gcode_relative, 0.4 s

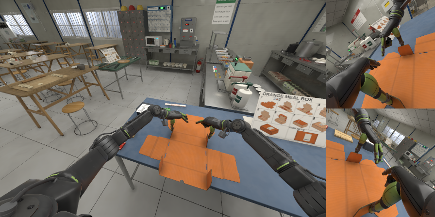R 634 -84 89, 15 27 -95, 60 74 30, 70, tips 15 -10 123, 15 105 124, 6 43 75, -10 40 66, -21 39 59. L 629 69 91, 14 -29 -95, -59 74 -31, 96, tips 15 12 123, 21 -106 124, 4 -106 125, -13 -107 122, -28 -104 102. Base. Camera 108 25 625, 76 23 -61, 29 -96 0

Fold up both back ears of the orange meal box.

T1 G91 G1 X8.6 Y11.3 Z-6.7 A-0.5 B5.4 C-8.4 S70.5
T1 M100 (thumb) -0.6 -1.3 0.2
T2 G91 G1 X8.8 Y-11.4 Z-6.2 A0.8 B5.6 C8.8 S96.0
T2 M100 (thumb) -0.3 0.6 -1.2
